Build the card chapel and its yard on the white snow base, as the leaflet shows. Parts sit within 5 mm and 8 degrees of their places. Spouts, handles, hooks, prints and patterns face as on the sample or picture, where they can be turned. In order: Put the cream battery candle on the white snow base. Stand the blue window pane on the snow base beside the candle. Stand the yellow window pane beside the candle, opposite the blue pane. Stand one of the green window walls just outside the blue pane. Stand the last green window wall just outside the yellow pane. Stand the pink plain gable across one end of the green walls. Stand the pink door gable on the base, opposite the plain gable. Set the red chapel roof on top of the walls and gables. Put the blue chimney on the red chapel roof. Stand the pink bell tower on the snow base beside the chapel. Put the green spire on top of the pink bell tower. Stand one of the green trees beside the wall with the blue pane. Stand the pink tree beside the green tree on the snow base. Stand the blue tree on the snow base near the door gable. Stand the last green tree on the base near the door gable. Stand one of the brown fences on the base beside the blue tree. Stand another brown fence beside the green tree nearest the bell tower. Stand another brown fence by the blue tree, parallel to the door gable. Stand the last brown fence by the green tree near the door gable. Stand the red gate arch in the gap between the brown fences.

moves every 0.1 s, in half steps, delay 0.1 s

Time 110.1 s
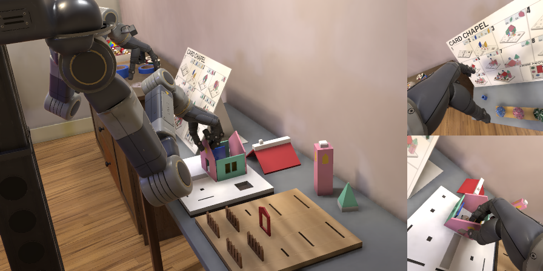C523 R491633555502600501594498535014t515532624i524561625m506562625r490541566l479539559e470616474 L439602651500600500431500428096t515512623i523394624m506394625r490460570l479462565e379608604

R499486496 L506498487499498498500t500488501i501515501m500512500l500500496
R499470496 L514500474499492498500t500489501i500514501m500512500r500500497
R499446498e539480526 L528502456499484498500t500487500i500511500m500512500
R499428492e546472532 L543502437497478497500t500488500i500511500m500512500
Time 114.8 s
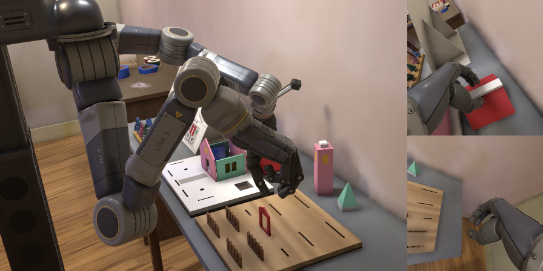C523 R523602432499600500600501493014t515532624i524561625m506562625r490541566l478539560e454614437 L539643576524597510535500406031t515476624i524431625m506429625r490460566l478461560e474568584

Lt500494499i500503499m500503499r500500497l501500497
L498498501t500501500i500499500m500500501r500500501l501500500
Lt500498500i500503500m500503500r500500501
Lt500498501m500504501l500500502
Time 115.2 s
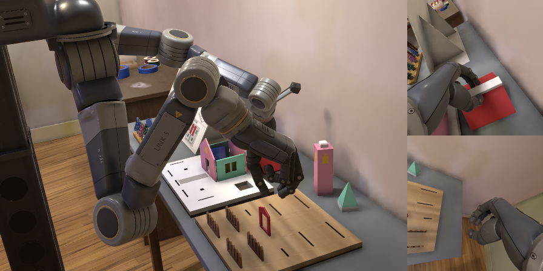C523 R523602432500600500600501493014t515532624i524561625m506562625r490541566l478539560e454614437 L539645576525596509535500406023t515472623i524434625m506432625r490460564l479461558e474569584

Lt500497501i500504500m500505500
Lt500497500i500504500m500505500
Lt500496500i500504500m500505500
Lt500499500i500504500m500505500
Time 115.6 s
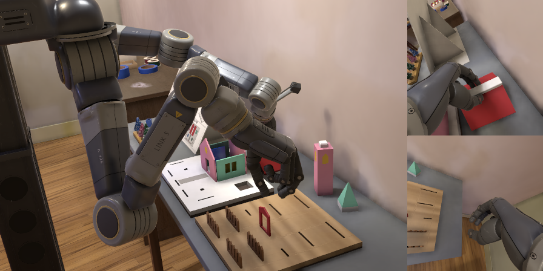C523 R523602432499600500600501493014t515532624i524561625m506562625r490541566l478539560e454614437 L539644576525596509535500406019t515470625i524437625m506437625r490460566l479461560e474569584

Lt500496499i500501500m500501499
Lt500491497i499502499m500502498r500500498l500500498
Lt501489497r500500497l501500497
Li499504498m499505498
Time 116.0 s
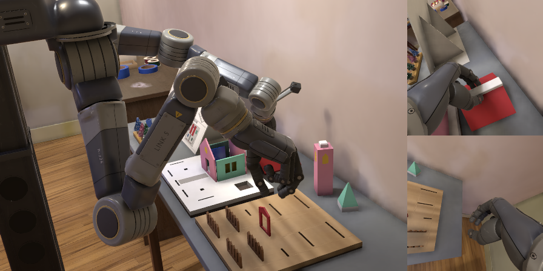C523 R523602432500600500600501493014t515532624i524561625m506562625r490541566l478539560e454614437 L539644576525596509535500406017t515470624i524438626m507438625r490460566l479461559e474569584

Lr500500497l501499497
Li500505499r500500497
Ll500500498
Lr500500497l500500498
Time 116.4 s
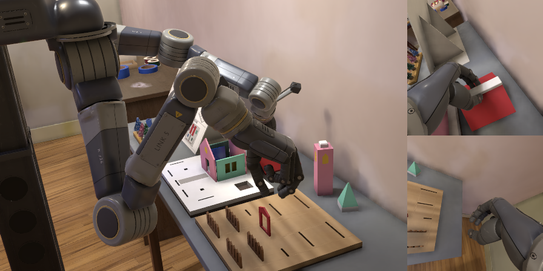C523 R523602432499600500600501493014t515532624i524561625m506562625r490541566l478539560e454614437 L539644576525596509535500406016t515469624i523438625m506438625r490460562l479460555e474569584

L496492501
L496484501t500491498r500499497l500499498
L498476501
L498470501
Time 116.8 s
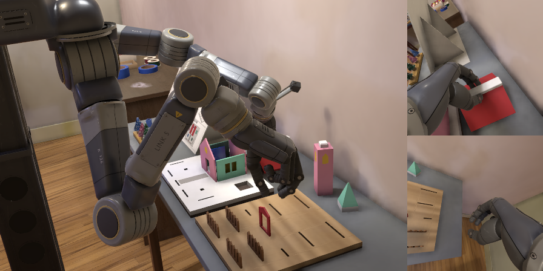C523 R523602432499600500600501493014t515532624i524561625m506562625r490541566l478539560e454614437 L539643576525596509535500406016t515469624i524438625m506438625r490460559l479460553e474568584

L499472503r499499499l500499498
L496480501
L496490501
Lr500499499
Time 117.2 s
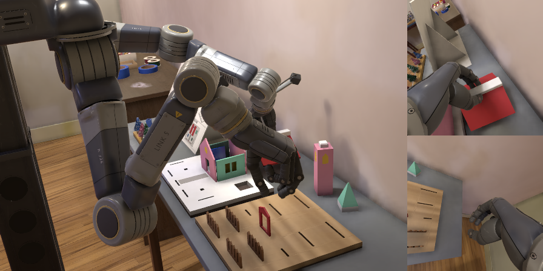C523 R523602432500600500600501493014t515532624i524561625m506562625r490541566l478539560e454614437 L539638576525596509535500406016t515469624i524438625m506438625r490459557l478459551e474566586

L498498501
hold
L498496501
L496486501e506490498
L496470501e506476504
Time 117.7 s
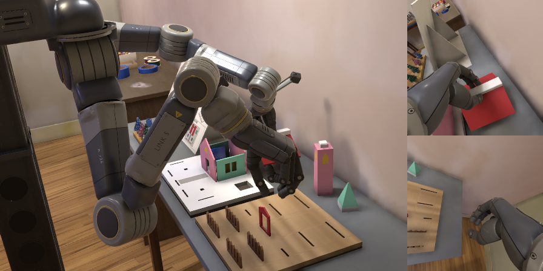C523 R523602432499600500600501493014t515532624i524561625m506562625r490541566l478539560e454614437 L539637576525596509535500406016t515469624i524438625m506438625r490458556l478458551e474565586

L496444501
L496418501
L494402500500506500500
L491400499500514500500
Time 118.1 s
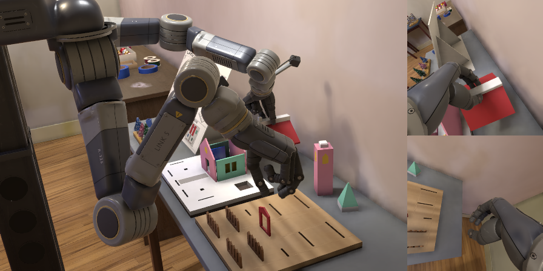C523 R523602432499600500600501493014t515532624i524561625m506562625r490541566l478539560e454614437 L539623576525596509535500406016t515469624i524438625m506438625r490458556l478458551e475558590

L487416498500524500500e490450538
L483442495500532500500e487454539
L482464496500536500500e483472540
L482476496500538500500e479480542
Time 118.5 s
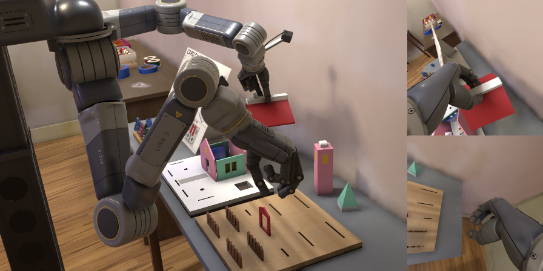C523 R523602432500600500600501493014t515532624i524561625m506562625r490541566l478539560e454614436 L536607575526596504515500401016t515469624i524438625m506438625r490458556l478458551e473548598

L483486495500538500500e480484537
L483492495500538500500
L483496494500538500500
L481498494498538501500
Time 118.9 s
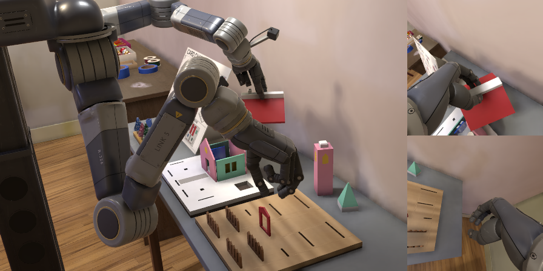C523 R523602432499600500600501492014t515532624i524561625m506562625r490541566l478539560e454614436 L533605574526596497486500401016t515469624i524438625m506438625r490458556l478458551e468544607

L482498496500536500500
L483496495500536500500e473488536
L483498495500538500500e472488534
L483498495500538500500e471490532
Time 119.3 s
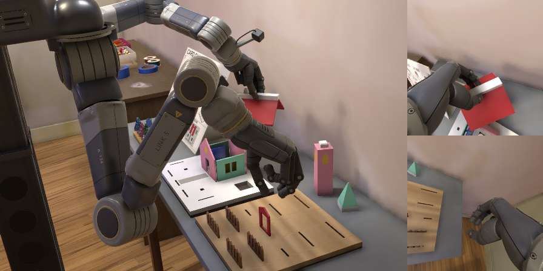C523 R523602432500600500600500493014t515532624i524561625m506562625r490541566l478539560e454614436 L530604572524596489459500409016t515469624i524438625m506438625r490458556l478458551e462543615

L483498494498536501500e469494533
L483496495498536501500e469496531
L483496495499538498500e465494532
L483498495499538498500
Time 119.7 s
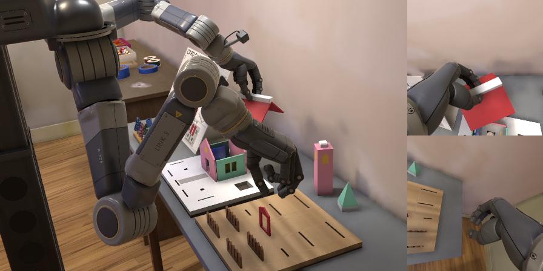C523 R523602432499600500600501493014t515532624i524561625m506562625r490541566l478539560e454613437 L526604570520597483435500424016t515469624i524438625m506438625r490458556l478458551e456541622

L483498495500536500500
L483498494500536500500
L483498494498538501500e465498526
L483498494498538501500e466496523
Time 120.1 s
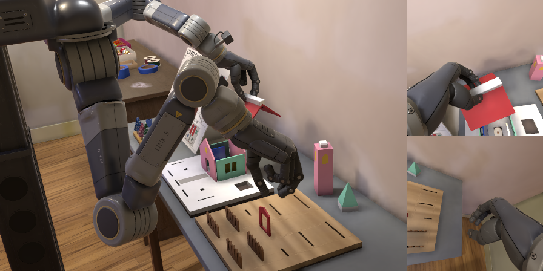C523 R523602432500600500600501493014t515532624i524561625m506562625r490541566l478539560e454614436 L523604569514596478416500446016t515469624i524438625m506438625r490458556l478458551e448540628

L483496495499536498500e467496521
L485498495499536498500e470498517
L485498495500538500500e473496514
L485498493500538500500t502491497i499505498m501504499r500499499e475496513
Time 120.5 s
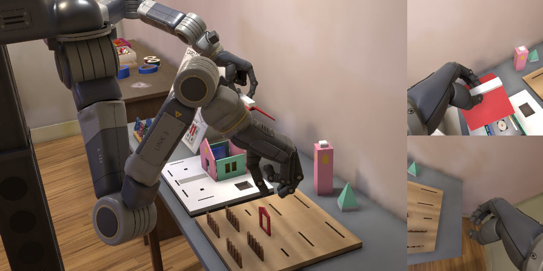C523 R523602432500600500600501493014t515532624i524561625m506562625r490541566l478539560e454613437 L520604567508596474404500472016t515469624i524438625m506438625r490458556l478458551e441539633

L483498494500538500500e478494510
L483498494498538501500e478494510
L485498493498538501500
L485496493500536500500
